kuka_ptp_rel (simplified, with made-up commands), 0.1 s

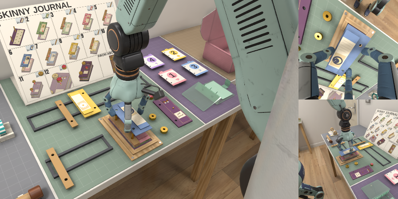R joints 2 25 119 -1 28 -92, 404 -17 70, 0 -1 -100, -1 100 -1, 74, tips 0 -47 146, 37 23 146, -37 23 146. Torso joints 274. Base. Camera -40 278 582, 59 -50 -64, -59 -80 7

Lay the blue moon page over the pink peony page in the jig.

PTP_REL {A1 -0.26, A2 0.00, A3 -0.02, A4 -1.08, A5 0.09, A6 1.21}
GRIP(59.0)
